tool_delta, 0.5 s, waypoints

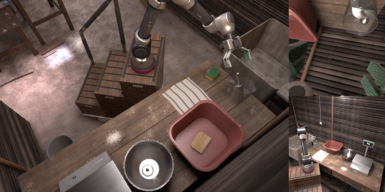R 482 932 749, 31 57 -76, 93 -2 37, 112. Camera 1233, -4 86 51, 100 5 0

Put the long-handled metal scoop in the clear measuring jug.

R496486491501500500501
